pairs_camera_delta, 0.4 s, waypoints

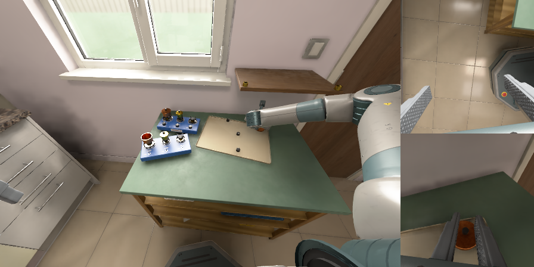R 377 -67 818, 52 -2 86, 77 44 -46, 26. L -505 156 304, 0 73 69, 99 -11 12, 128. Base. Head -10 43. Camera 1349, 0 -73 -69

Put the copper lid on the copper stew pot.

R: position x=+2 y=+17 z=+18 | L: position x=+0 y=+0 z=+0 | base forward=+0 left=+0 turn_left=+0.0
